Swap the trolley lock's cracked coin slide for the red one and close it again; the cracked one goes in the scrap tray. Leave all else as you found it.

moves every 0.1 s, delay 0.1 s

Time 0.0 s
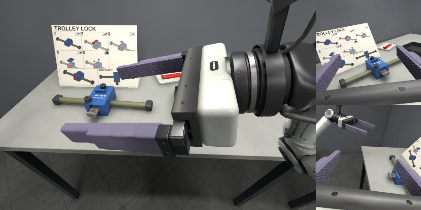C543 R477535292407529524525499597128e584574292 L393549316554507584584497446128e385592208

hold
B502500504
B508500515
B517500530
L499501500 B525501545
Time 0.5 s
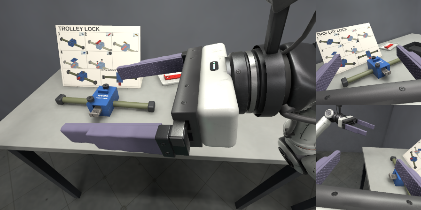C543 R478535292407529522523499597128e585574292 L394549314553507585585497447128e387591207

R499501501 B531502556
B535502564
R499500500 L499500500 B537502569
B538503572
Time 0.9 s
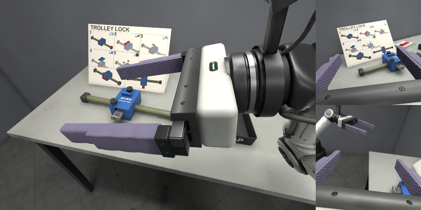C543 R470536295407529521522499598128e579575293 L385550315552507585586497449128e381592209

B538503570
B535502565
B530501556
B524501545
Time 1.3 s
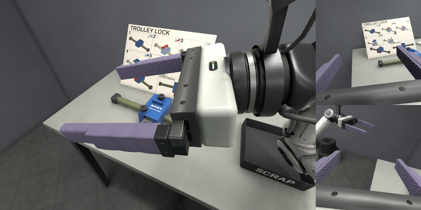C543 R477535294407529521522499598128e586574293 L393549315552507585585497448128e388591208

L500500500 B517501532
B509501517
L502499500
R501499499 L502499500
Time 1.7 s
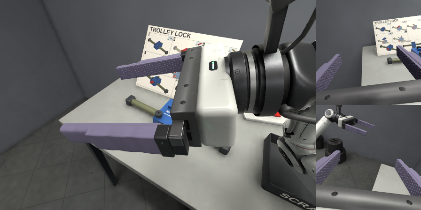C543 R477536291407529523524499597128e584575291 L393551314554507584584497446128e386593206

R501500500
hold
hold
hold
R505505506492500499460
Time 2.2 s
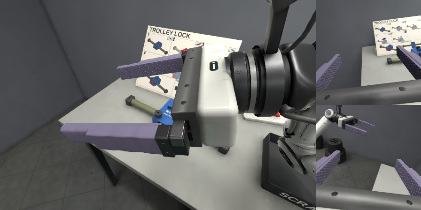C543 R477532292407529524525499597128e583571291 L393546316554507584584497446128e385589208

R511510513482501497460
R513513516468505493460
R513515514455508489500
R512514512451512485460
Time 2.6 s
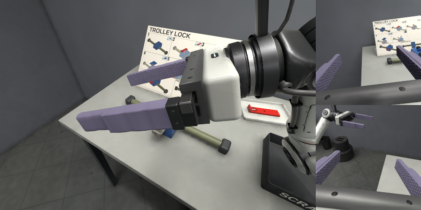C543 R481540296410539517528524593122e586574291 L393550314554507584584497446128e386593207

R512513511452516482460
R512513511455520479462
R512514512458524477500e493463513
R513514513462528475500e501453510
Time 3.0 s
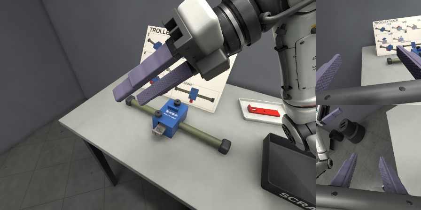C543 R486546301426567496558567547044e582561298 L393550314554507584584497446128e386593207

R514514515467531473500e503449507
R514514518472534472500e499447504 Le499499500
R512515519476537472500e495449501
R512515521482540472500e489450499
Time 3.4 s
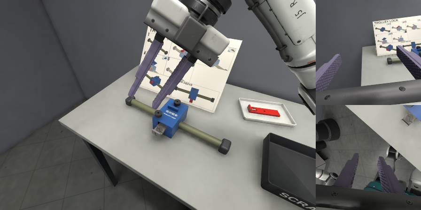C543 R492552308453587484588544481044e581539302 L393550314554507584584497446128e386593207

R512516523488543473500e486455497
R511518526493545475500e482463497
R510520530498547477500
R507523534502548480500
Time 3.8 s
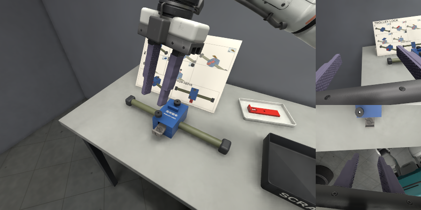C543 R497555318481597486564501423044e575516301 L393546316554507584584497446128e385589208

R504528536505548485500e480489499
R501534536506540491500e483494500
R498537533505529495500
R497534521503515498500
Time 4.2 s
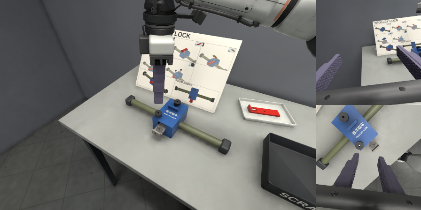C543 R499571333499600497502497400044e566515301 L393551314554507584584497446128e386593207

R498528509502505500500
R499515502
hold
R499500499
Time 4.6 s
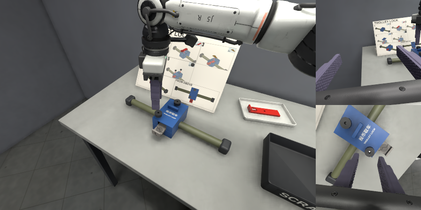C543 R498583339500600500487500401044e563520302 L393550314554507584584497446128e386593207

hold
hold
hold
R502507499500488500495
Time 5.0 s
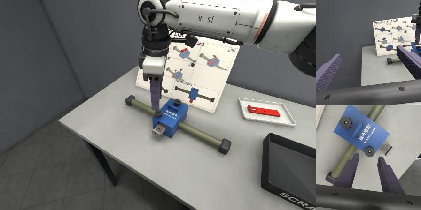C543 R498583339500600500488500401044e564520302 L393550314554507584584497446128e386593207

R504514498500477500500
R504520499500479500500
R502521499500486500500
R501520499500493500500
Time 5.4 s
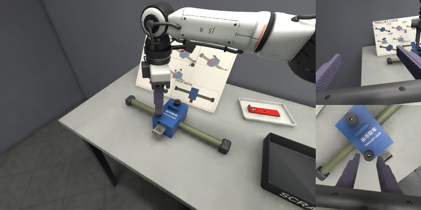C543 R499589338500600500514500401039e565523303 L393550314554507584584497446128e386593207

R501517500
R500513500
R500508500500500500484
R500503500
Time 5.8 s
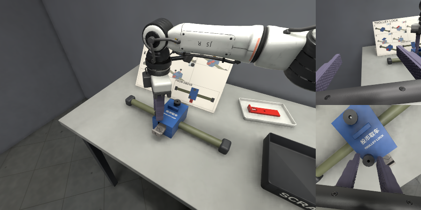C543 R499596338500600500518500402039e566526303 L393550314554507584584497446128e386593207

hold
hold
hold
hold
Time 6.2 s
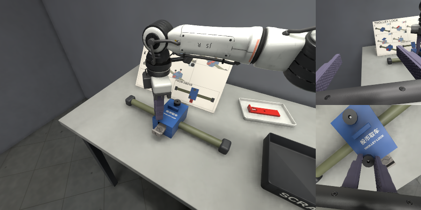C543 R499597338500600500518500402027e566527303 L393550314554507584584497446128e386593207

R500500500500498500500
R500500500500488500495
R500500500500478500500
R500500500500473500500
R500500500500474500500
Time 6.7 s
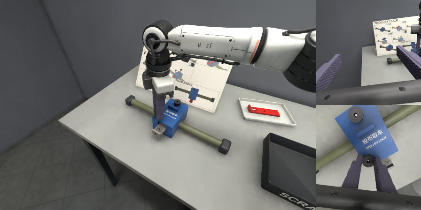C543 R499597338500600500534500406027e566527303 L393550314554507584584497446128e386593207

R500500500500484500500
R500500500500494500500
hold
hold
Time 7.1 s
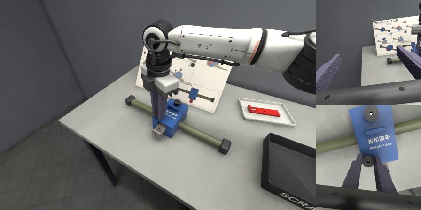C543 R500597338500600500557500418027e566528304 L393550314554507584584497446128e386593207

R500500500500478500500
R500500500500454500500
R500500500500446500500
R500500500500445500500
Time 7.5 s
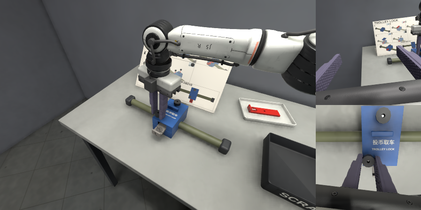C543 R499597338500600500581500441027e566528304 L393550314554507584584497446128e386593207

R500500500500445500500
R500500500500445500500
R500500500500445500500
R500500500500445500500
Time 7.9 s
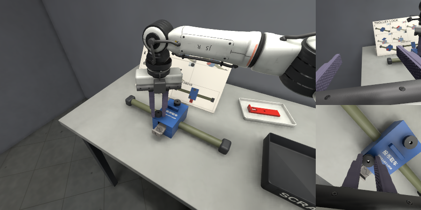C543 R499597338500600500598500520027e566530304 L393550314554507584584497446128e386593207

R500500500500445500500
R500500500500445500500
R500500500500445500500
R500500500500445500500
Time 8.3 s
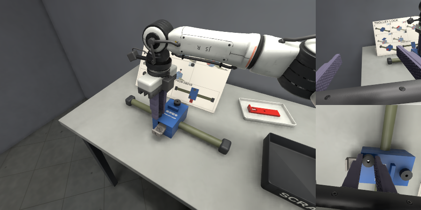C543 R499596338500600500552500586027e566531304 L393550314554507584584497446128e386593207

R500500500501445500500
R500500500501445500500
R500500500500445500500
R500500500500445500500
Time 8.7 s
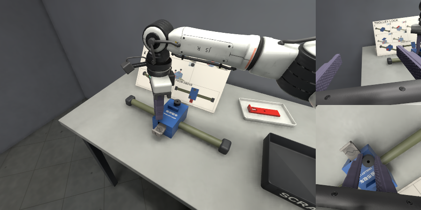C543 R499596338500600500472500596027e567532304 L393550314554507584584497446128e386593207

R500500501500445500500
R500500501500445500500
R500500501500445500500
R500500500500445500500
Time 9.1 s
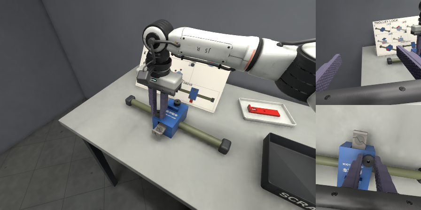C543 R499592339500600500411500545027e566529304 L393546316554507584584497446128e385589208

R500500501500445500500
R500500501500445500500
R500500501501445500500
R500500501501449500510
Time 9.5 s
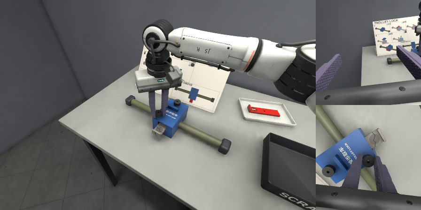C543 R499592339500600499407500464027e566530304 L393546316554507584584497446128e385589208

R500500501500468500508
R500500501500488500500
hold
hold
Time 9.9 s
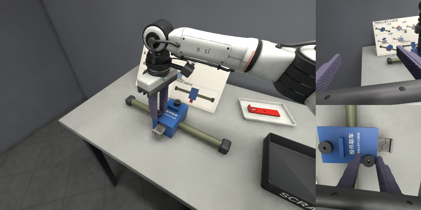C543 R499592339500600499435500424036e566530304 L393546316554507584584497446128e385589208

hold
hold
hold
R500500499500525500500
R500500499500549500500e500495500
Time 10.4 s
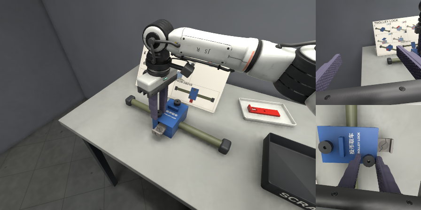C543 R499596338500600500432500427035e566534304 L393550314554507584584497446128e386593207

R500500500500558500500
R500500500500559500500
R500500500500559500500
R500499500500558500500
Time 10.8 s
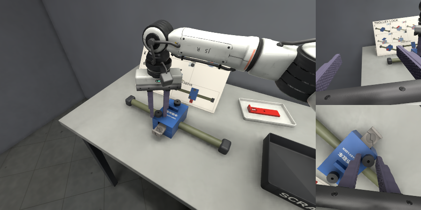C543 R499597338500600500400500504035e566533304 L393551314554507584584497446128e386593207

R500500500500558500500
R500500500500559500500
R500500500500559501500
R500500500500559501500
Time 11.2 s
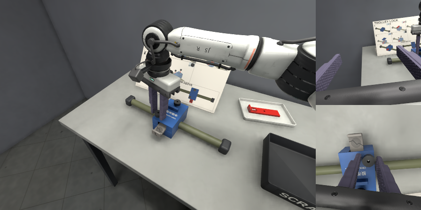C543 R499596338500600500440500580035e566532304 L393551314554507584584497446128e386593207

R500500500500559500500
R500500500500558500500
R500500500500558500500
R500500500500559500500
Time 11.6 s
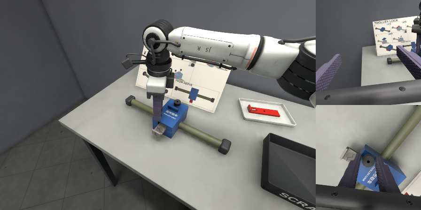C543 R499597338500600500524500597035e567532304 L393551314554507584584497446128e386593207

R500500500500559500500
R500500500500558500500e501495499
R500500500500558500500
R500500500500559500500
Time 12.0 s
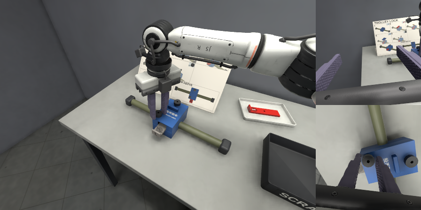C543 R500596338500600500590500543035e566531304 L393551314554507584584497446128e386593207

R500500500500559500500
R500500500500559500500
R500500500500558500500
R500500500500558500500
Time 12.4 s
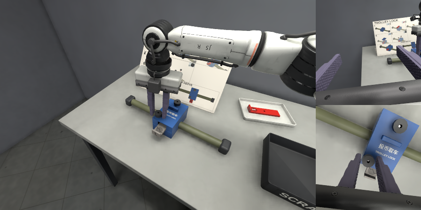C543 R499597338500600500590500457035e566529304 L393551314554507584584497446128e386593207

R500500500500559500500
R500500500500559500500
R500500500500558500500
R500500500500554500488e499493499
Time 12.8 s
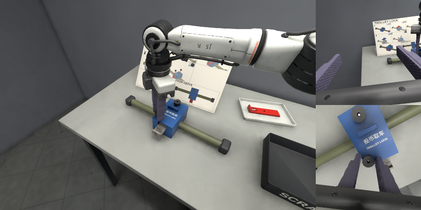C543 R500597338500600500525500403035e566528304 L393551314554507584584497446128e386593207

R500500500500534500500
R500500500500512500500
R500500500500502500500
R500500500500496500500
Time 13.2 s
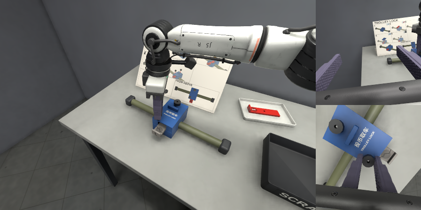C543 R499592339500600500483500402027e566522304 L393546316554507584584497446128e385589208

R500500500500475500495
R500500500500453500500
R500500500500443500500
R500500500500441500500
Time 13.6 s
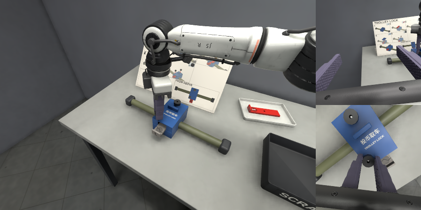C543 R500596338500600500530500405027e566527303 L393551314554507584584497446128e386593207

R500500500500441500500
R500500500500441500500
R500500500500441500500
R500500500500441500500
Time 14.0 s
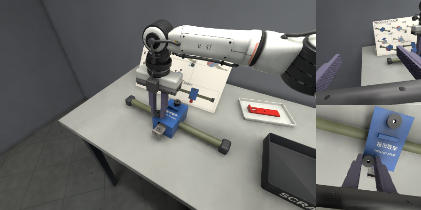C543 R499596338500600500593500463027e566529304 L393551314554507584584497446128e386593207

R500500500500441500500
R500500500500441500500
R500500500500441500500
R500500500500441500500
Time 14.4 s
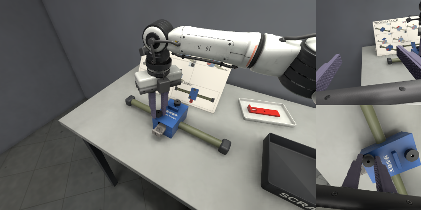C543 R499596338500600500587500549027e566530304 L393551314554507584584497446128e386593207

R500500500500441500500
R500500500500441500500
R500500500500441500500
R500500500501441500500
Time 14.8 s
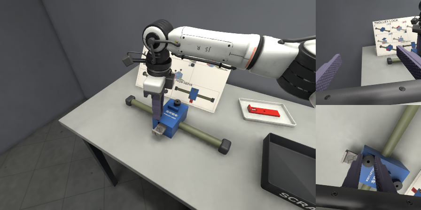C543 R499596338500600500517500599027e566532304 L393551314554507584584497446128e386593207

R500500500501441500500
R500500500500441500500
R500500500500441500500
R500500500500441500500
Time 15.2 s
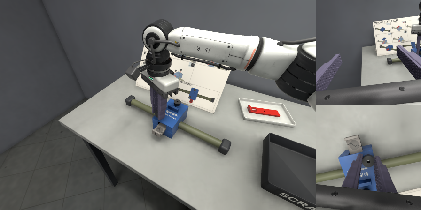C543 R499596338500600500434500575027e566533304 L393551314554507584584497446128e386593207

R500500500500441500500
R500500501500441500500
R500500501500441500500
R500500501500441500500
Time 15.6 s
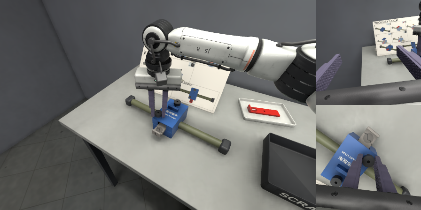C543 R499596338500600500400500496027e566534304 L393551314554507584584497446128e386593207

R500500501500441500500
R500500500500445500510
R500500500500466500508
R500500500500488500500
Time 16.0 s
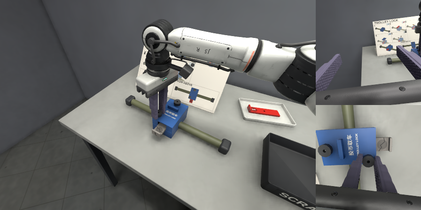C543 R500596338500600500434500424027e566534304 L393551314554507584584497446128e386593207

hold
hold
hold
hold
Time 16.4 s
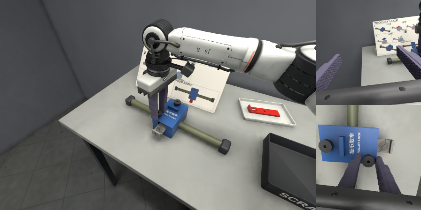C543 R500596338500600500438500422035e566534304 L393551314554507584584497446128e386593207

hold
R500500500500524500500
R500500501500549500500
R500500501500558500500e501494499
R500500500500559501500
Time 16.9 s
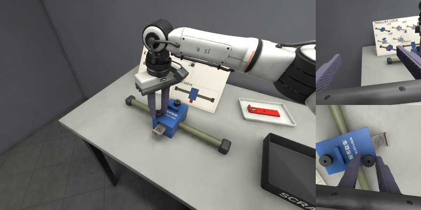C543 R500596338500600500409500458035e566534304 L393551314554507584584497446128e386593207

R500500499500559500500
R500499500500559500500
R500499500500559500500
R500500500500559500500
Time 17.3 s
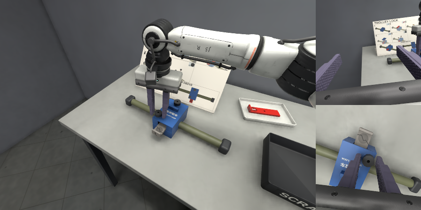C543 R499596338500600500410500544035e566532304 L393550314554507584584497446128e386593207

R500501500500559500500
R500500500500559500500
R500500500500559501500
R500500500500559501500
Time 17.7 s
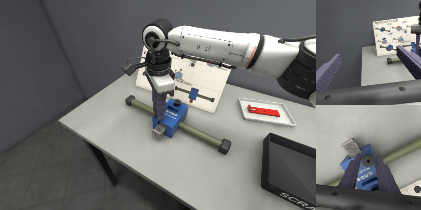C543 R500596338500600500478500598035e566531304 L393550314554507584584497446128e386593207

R500500500500559500500
R500500500500559500500
R500500500500558500500
R500500500500558500500
